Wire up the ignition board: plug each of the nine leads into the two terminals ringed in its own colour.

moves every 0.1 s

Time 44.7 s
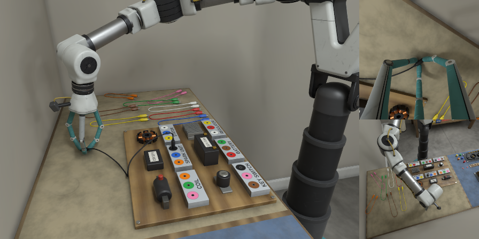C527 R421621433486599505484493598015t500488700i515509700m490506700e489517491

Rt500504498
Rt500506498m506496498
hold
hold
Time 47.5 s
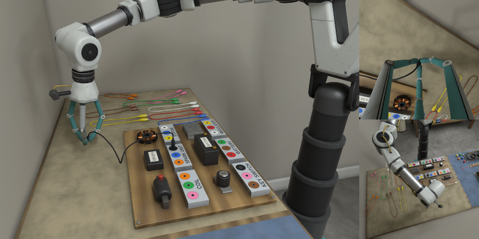C527 R423612433486599505484493598007t500491699i509505699m490507699e489512494

R507487498t500513495m517488492
R504492499
hold
hold
hold
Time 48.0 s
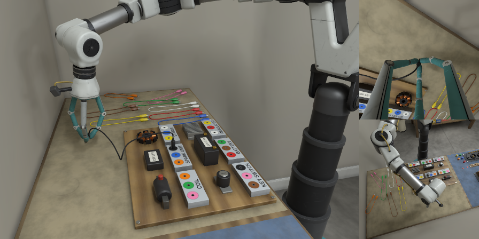C527 R425609433486599505484493598006t500492699i508504699m490506699e489511495

R506488498
R512478497500499500500e500489506
R522465494499492499500e502483515
R533459492499483497500
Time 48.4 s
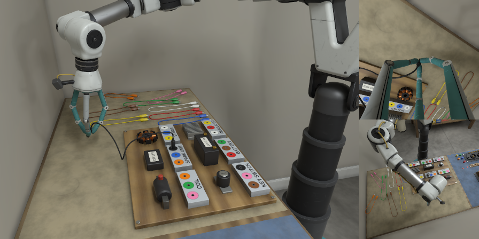C527 R429602431486599504480493598006t500492699i508504699m490506699e489508498

R544460490499473495500
R551466488499466494500
R554477487499462494500
R554487486500460493500t500512496
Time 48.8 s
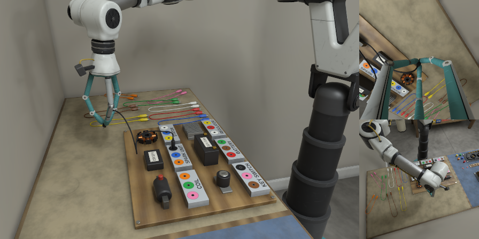C527 R443593428491600499450496586006t500492699i508504699m490506699e491503505

R552493486501460493500m517489493
R550496486502459493500
R548498487502459493500
R547499487503459493500e498500494
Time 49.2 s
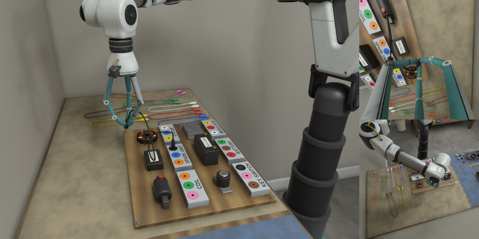C527 R461591423500600499413500549006t500491699i508504699m491506699e491503506

R545499487503460494500e497499491
R545499487504460494500t500514495i484491493e495497485
R545499487505460495500e495500484
R545499487505460496500e494500479
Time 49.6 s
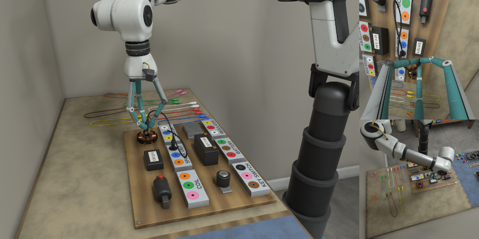C527 R476591419505600505400505506006t500491699i508504699m491506699e490502502

R545498486506459496500
R546498486506459497500
R547498486507459498500
R549499486507460498500
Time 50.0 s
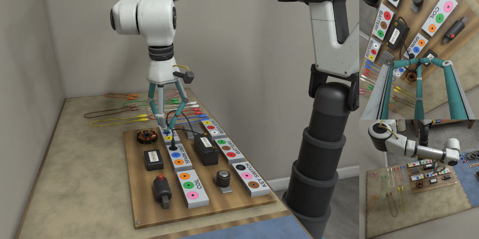C527 R491591415503599514408509461006t500491699i508504699m491506699e488502493

R551499486507460499500
R552499486506460500500
R556499485506460501500
R560499484506460501500e498496451
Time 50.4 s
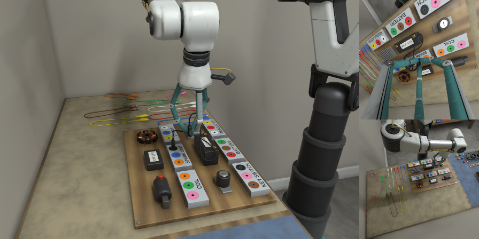C527 R507591411495598521435513425006t500491699i508504699m491506699e486502480

R564501483506461502500
R566504483505465502500
R562509485504474502500
R556514487502484501500
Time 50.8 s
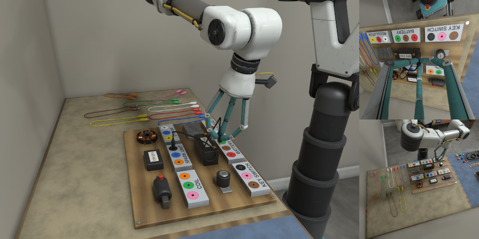C527 R527593405484596523466516407006t500491699i508504699m491506699e487502460

R544519489
R534522492
R523521495
R515518497500500500500
